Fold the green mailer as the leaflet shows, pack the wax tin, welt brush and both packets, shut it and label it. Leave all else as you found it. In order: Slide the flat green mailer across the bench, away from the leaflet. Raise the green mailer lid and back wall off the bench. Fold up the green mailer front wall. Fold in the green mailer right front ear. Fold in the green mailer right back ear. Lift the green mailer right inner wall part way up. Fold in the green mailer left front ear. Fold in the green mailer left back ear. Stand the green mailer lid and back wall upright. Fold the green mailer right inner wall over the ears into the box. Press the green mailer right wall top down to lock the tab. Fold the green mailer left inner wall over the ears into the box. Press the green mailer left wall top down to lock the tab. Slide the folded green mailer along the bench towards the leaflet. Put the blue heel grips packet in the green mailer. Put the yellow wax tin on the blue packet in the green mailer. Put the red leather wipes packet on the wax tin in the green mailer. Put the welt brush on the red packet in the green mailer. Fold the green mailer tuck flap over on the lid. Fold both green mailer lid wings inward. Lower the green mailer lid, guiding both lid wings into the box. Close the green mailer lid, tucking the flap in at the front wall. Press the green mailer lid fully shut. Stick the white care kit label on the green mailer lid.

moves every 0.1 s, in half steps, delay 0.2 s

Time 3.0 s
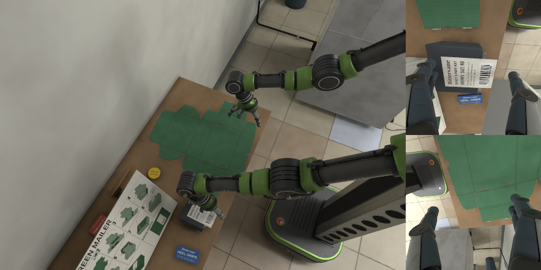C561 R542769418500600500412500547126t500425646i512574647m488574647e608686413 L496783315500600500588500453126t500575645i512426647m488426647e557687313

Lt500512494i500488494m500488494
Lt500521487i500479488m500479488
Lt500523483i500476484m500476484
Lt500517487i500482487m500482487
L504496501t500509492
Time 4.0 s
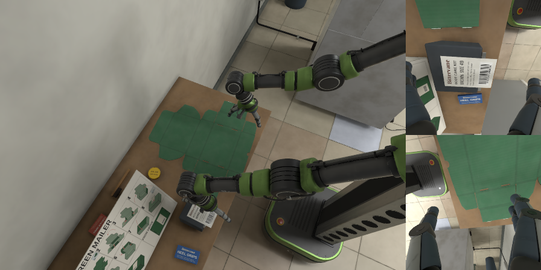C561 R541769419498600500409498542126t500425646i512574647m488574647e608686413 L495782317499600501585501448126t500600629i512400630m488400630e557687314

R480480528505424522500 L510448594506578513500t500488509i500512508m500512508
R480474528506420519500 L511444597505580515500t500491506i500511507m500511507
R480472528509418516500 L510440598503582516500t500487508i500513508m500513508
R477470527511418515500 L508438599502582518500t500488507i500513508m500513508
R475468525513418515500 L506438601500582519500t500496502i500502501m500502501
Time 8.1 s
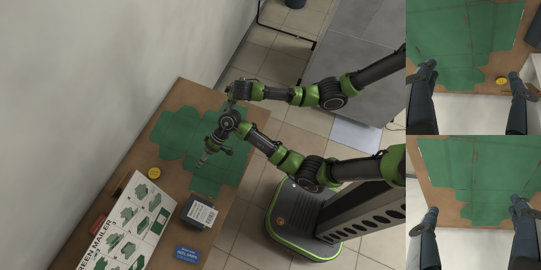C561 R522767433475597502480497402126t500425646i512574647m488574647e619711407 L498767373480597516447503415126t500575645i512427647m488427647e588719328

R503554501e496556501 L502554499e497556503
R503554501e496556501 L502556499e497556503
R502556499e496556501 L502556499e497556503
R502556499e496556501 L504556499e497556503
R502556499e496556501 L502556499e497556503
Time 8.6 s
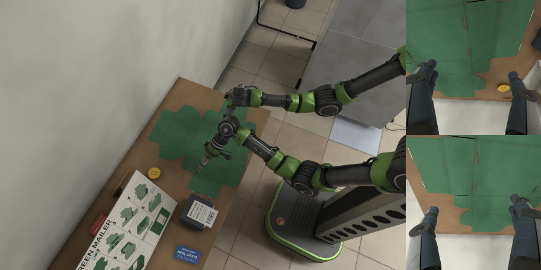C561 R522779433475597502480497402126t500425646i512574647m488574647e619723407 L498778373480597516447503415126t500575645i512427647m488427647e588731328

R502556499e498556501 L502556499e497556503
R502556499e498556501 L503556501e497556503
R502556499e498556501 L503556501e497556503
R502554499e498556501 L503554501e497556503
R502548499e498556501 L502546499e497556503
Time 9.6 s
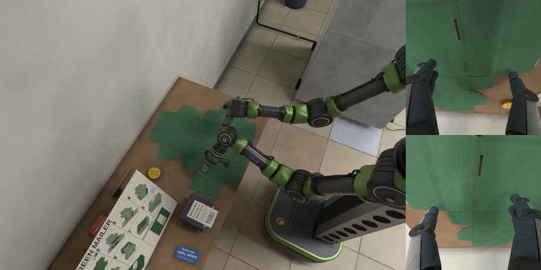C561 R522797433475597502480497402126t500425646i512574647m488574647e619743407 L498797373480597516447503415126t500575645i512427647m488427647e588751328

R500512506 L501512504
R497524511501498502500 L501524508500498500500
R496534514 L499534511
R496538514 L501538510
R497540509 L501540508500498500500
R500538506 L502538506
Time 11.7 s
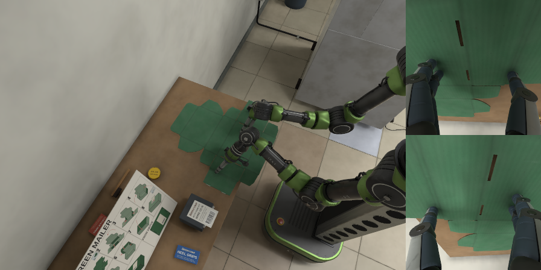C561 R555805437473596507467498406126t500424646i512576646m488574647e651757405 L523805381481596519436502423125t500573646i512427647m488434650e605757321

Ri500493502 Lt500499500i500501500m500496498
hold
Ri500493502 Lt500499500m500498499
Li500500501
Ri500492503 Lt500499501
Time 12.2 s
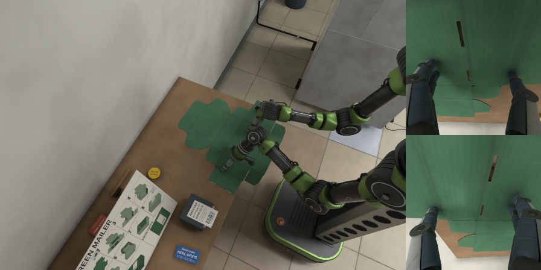C561 R561805437474596508464498407126t500425646i512576646m488574647e655758405 L528805382482596520434503425126t500574645i512427647m488429647e607757320

R511508501 L509508497i500499500
R509492501t500502500i500491503 L520484497501500497500t500499501
R506472504494502500500 L536458501504500499500
R484450533475508513500i500492503 L563450506512498498500
R460432564453512528500t500499500i500499501 L590456510518498498500t500501500m500499500
R444432584436516541500i500505499 L609472512522498497500
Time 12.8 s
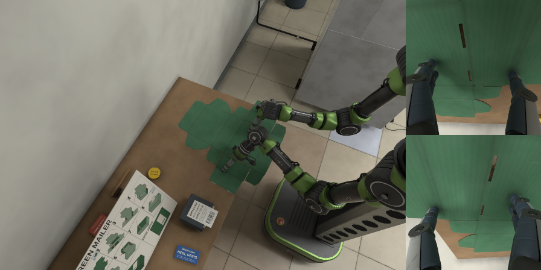C561 R562803437475597506464496407126t500427646i512569648m488574647e655758405 L531802382483596521434504425126t500574646i512426647m488427647e609758318

R436438593427516547500i500506498 L616482514524498496500
R434448592424516551500 L619484515526498496500
R434456587424516551500 L619486515526498496500
R436462580425516553500 L621486515525496494500
R439466577425518553500 L621486515525498494500
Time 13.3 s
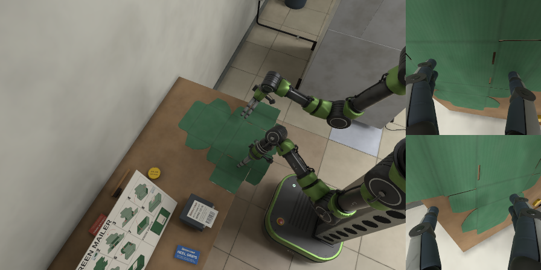C561 R549791454446577466464442427126t500425646i512573647m488574647e646754418 L555796386484592536436518426126t500575646i512426647m488426647e619759306

R441472575425520552500 L621488515525498494500
R444478573425522552500 L612490513526498496500
R448488570427522547500 L583506508
R453498566434520543500 L547522503
R462504557444518534500 L519536500
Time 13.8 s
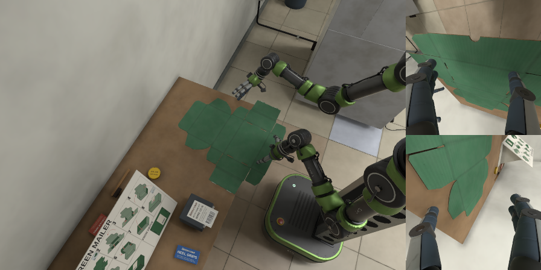C561 R537785467423535447482408466126t500425646i512574647m488574647e640748433 L575794389485586550438531428126t500575646i512426647m488426647e624758293

R471508546458514525500 L506542500
R484506527473510515500 L502544499
L501542497
R499500503 L503532497
Lt500499500
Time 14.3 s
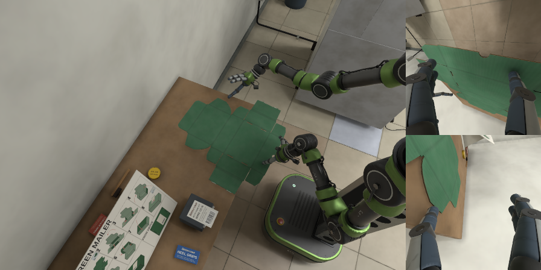C561 R530785477414501449499400499126t500425646i512574647m488574647e633740445 L579801390486584552438533429126t500576646i512426647m488426647e624758291

L501508497
hold
hold
hold
Lt500499500
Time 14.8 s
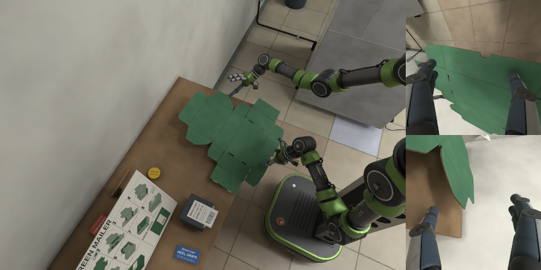C561 R530785477414500450500400500126t500425646i512574647m488574647e633740445 L579804389486584552438533429126t500575646i512426647m488426647e624758291

L502500499502500499500
hold
R501498496
hold
hold
hold
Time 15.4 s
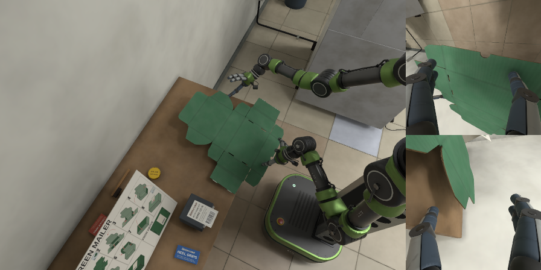C561 R530785477414500449500400500126t500425646i512574647m488574647e633740445 L579804389486584552438533429126t500575645i512426647m488426647e624758291

R485494469501496504500
R472492440502494506500 L499500498
R459488415503490509500
R455486410503490509500 L499494498
R468490430 L497460497
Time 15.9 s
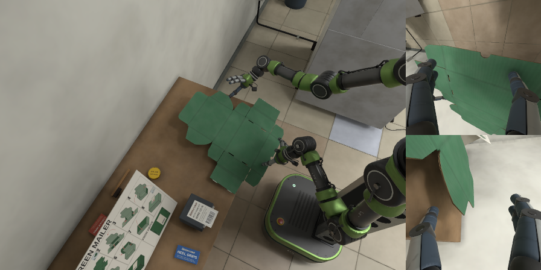C561 R526785470415499447502400499126t500425646i512574647m488574647e633741441 L579804389486584552438533429126t500575645i512426647m488426647e624758291

L487428498502500506500
L457426491506500517500t500501500
L427446484509502528500
L401474476513502538500
L388490474515502546500
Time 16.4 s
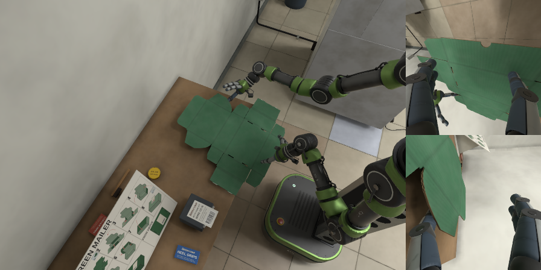C561 R522784462417497445505400498126t500425646i512574647m488574647e632743438 L572793388479581555435530430126t500575645i512426647m488426647e625758291

L381500472516502547500
L379506473516502549500
L377508473516502549500
L384516475516502547500
L404540479513502540500
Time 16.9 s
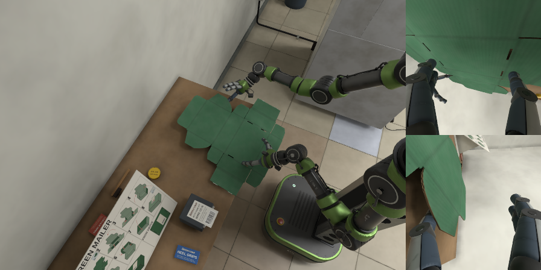C561 R522784462417497445505400498126t500425646i512574647m488574647e632743438 L550793384459566562427517434126t500575645i512426647m488426647e631757287

L432566485509502528500
L461568490
L484554495
L497538497
R503492497501498502500 L501530497501500502500
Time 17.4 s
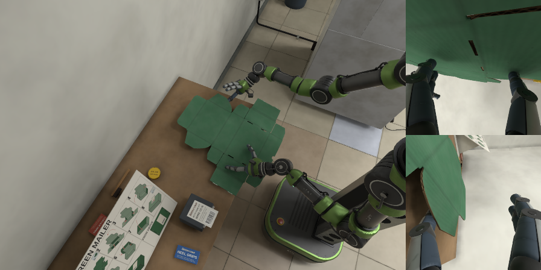C561 R522784462417497445505400498126t500425646i512574647m488574647e632743438 L536802382448554567424507435126t500575645i512426647m488426647e632757290

R515466493503494508500
R527436487505488515500
R543416477509484520500 Lt500499500i500501500
R556410471509482522500
R568416463510482524500
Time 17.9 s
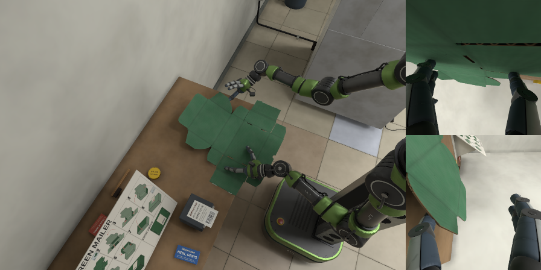C561 R526776460420493441511401496126t500423645i512574647m488574647e635745436 L536804382447552567424507435126t500575645i512425646m488426647e632757290

R575424458509480522500t500503501
R582434454511480522500 Li500502501
R587444450511482522500t500504501
R591456444511486522500t500504502
R596466441511490520500 Lt500499501i500503501
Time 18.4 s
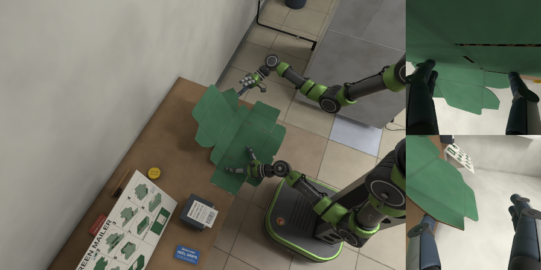C561 R540762452429487430526404491126t500423645i512574647m488574647e646752429 L536805382447552567424506435126t500575645i512425646m488426647e632757290

R597480438511494520500t500504502
R599492437508496518500
R597504436508498516500t500504502 Li500503501
R597516436504498511500
R593530437
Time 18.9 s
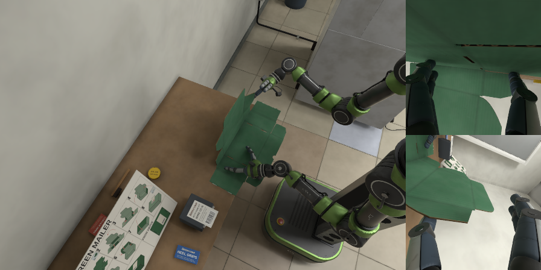C561 R560758441434484427539409485126t500425645i512574647m488574647e661758415 L536805382447552567424506435126t500576645i512425646m488426647e632757290

R590542441t500503501
R585556444 Li500504502
R575562452
R552548466t500501500
R525524481t500500499 Lt500498501
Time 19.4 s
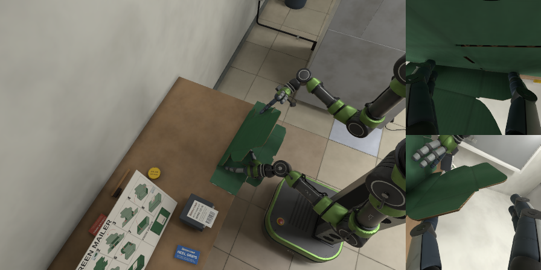C561 R577767430435483426542410484126t500427647i512574647m488574647e674759400 L536805382447552567424506435126t500575646i512425646m488426647e632757290

R487488506500500500500t500499499 L501514497
R454456526t500498499
R428440543t500497500 Li500505502
R414440552 Lt500498500
R403452558499500496500t500498500
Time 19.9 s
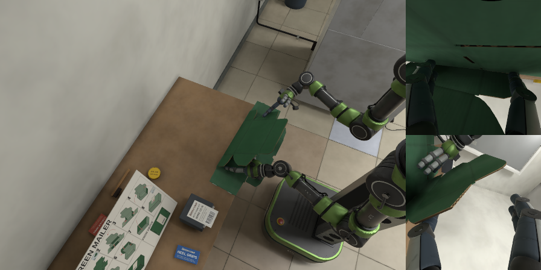C561 R575765431435482426542411484126t500426646i512574647m488574647e672759402 L536805382447552567424506435126t500575646i512425646m488426647e632757290

R398464561496500493500t500499499
R394478563492500488500
R402488566491500484500
R435496577 Li500506502
R474498587
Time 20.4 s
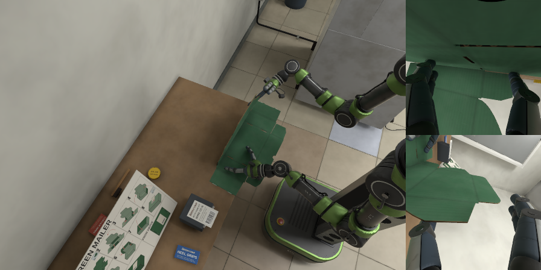C561 R556758443435483426537408488126t500425645i512574647m488574647e657757419 L536805382447552567424506436126t500575645i512425646m488426647e632757290

R505498597499502496500
R519498595 Lt500497501
R518498572 Lt500497502
hold
Li500507503
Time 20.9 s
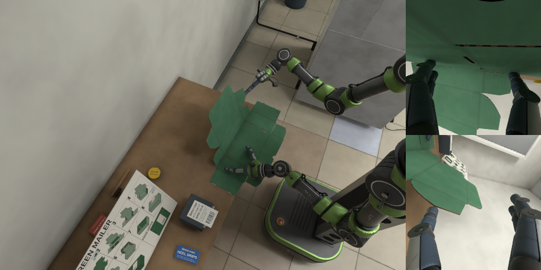C561 R554758461434484427534407489126t500424645i512574647m488574647e650752431 L536805382447552567424506436126t500576645i512425646m488426647e632757290

hold
hold
Li500507502
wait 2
R499500498
R497500499
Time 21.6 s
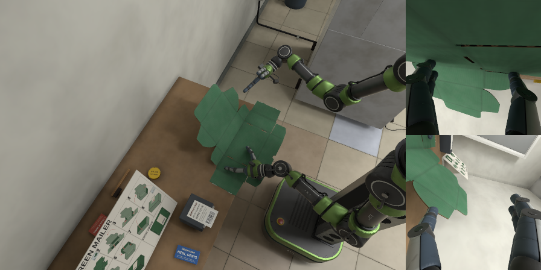C561 R554758463434484427534407489126t500424645i512574647m488574647e649751433 L536805382447552567424506435126t500576645i512425646m488426647e632757290

hold
Lt500496502i500508503
Lt500496501
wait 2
R517520463487512481500t500505501i500496500m500496500 L499492503495498491500
R535540427473524463500t500513501i500488500m500488500 L497474509486494484500t500496502
R552558396461536448500i500488500 L491468524474492473500i500508503
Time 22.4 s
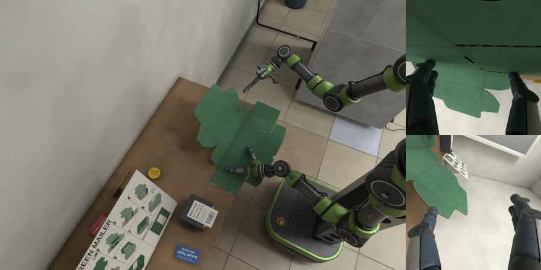C561 R554758463433484427534407489126t500425645i512574647m488574647e650752432 L536805382447552567424506435126t500575645i512425646m488426647e632757290

R559562381458540442500t500511499i500489499m500489499 L490470539462490462500t500499501i500502502
R562562376456542443500t500510499i500489499m500489499 L491482547453490454500t500502499i500496498
R559562375454544444500t500510500i500488500m500489500 L490490552447488450500t500503499i500494498
R558562377452544444500t500504500i500499500m500499500 L489494554447488448500
R559560379448544446500t500508501i500493501m500494501 L487494555447488448500i500497499
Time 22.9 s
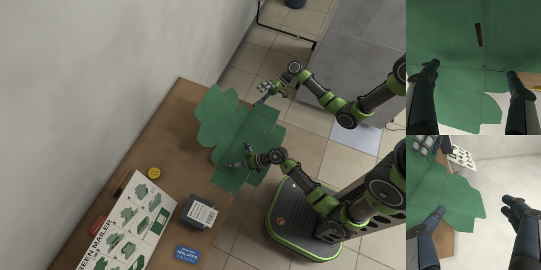C561 R563769443414495449499401511096t500443646i512555646m488555646e669759405 L533801387457575550430507429126t500573646i512430648m488426647e620759305

R560556383449544448500t500502500i500496500m500496500 L487494555447488448500
R561554387447544448500t500504500 L487494551450488451500
R562554389447542448500t500503500i500497500m500498500 L491500537463492464500
R563558391449542448500t500515499i500489500m500489500 L496510520
R561566393451542447500t500503500i500497500m500497500 L500520506491498491500
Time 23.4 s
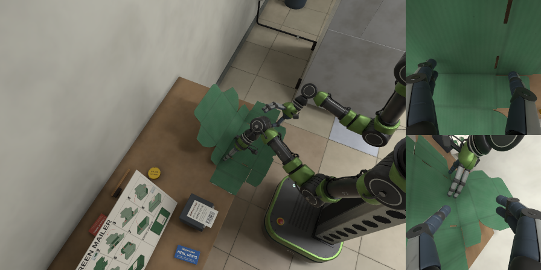C561 R574781420404516475474416548082t500449646i512548647m488549647e692756387 L531801397484597516438503422126t500575646i512426647m488426647e600753333

R560574396457542447500t500498500i500502500m500501500 L502526499
R552584411470538453500 L501528497
R543590427485530461500 L499528498
R530584450499520473500
R515570468509512482500
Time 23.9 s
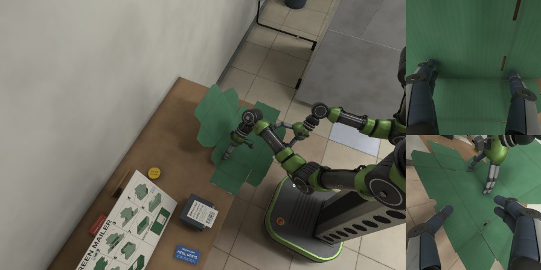C561 R585796401410544493467445577077t500452646i512547647m488547647e711750390 L531805399490599510439502421126t500576646i512426647m488426647e597751337

R489546493 Lt500499500
R466524513507502496500 L501520497
R448510528
R443498532
R452470527501500497500 Lt500498501
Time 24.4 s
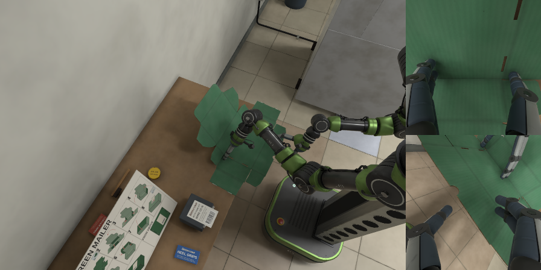C561 R585807397415553501467446577078t500452646i512547647m488548647e709751396 L531805399490599510439502421126t500576645i512426646m488426647e597751337

R465440520498500494500
R472424518489496493500
R467422522480494492500
R455430530473492490500t500502500 Li500502500
R443442538469492489500t500504500 Lt500498501
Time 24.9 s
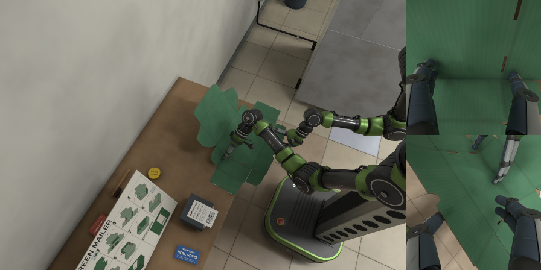C561 R578800402417555499465448578081t500449646i512547647m488548647e700754395 L531805399490599510439502421126t500576645i512425646m488426647e597751337

R434458543468492487500t500505500 Li500502501
R429472545470492487500t500507500 Lt500497501
R423486547477494489500t500509500 Li500503502
R422500545486498490500t500509500
R426516544493500492500t500510501
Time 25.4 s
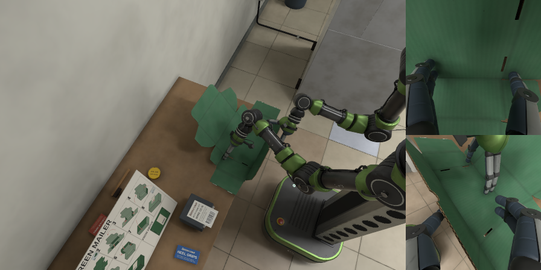C561 R568791408422561483456468584084t500447645i512547647m488548647e679759399 L531805399490599510439502421126t500576645i512425646m488426647e597751337

R434526537 Lt500497502i500504502
R452524527499502496500t500509501
R475512513t500509500 Lt500496502i500505502
R507492496501502502500 Lt500496502
R532478481502502506500 Li500505502
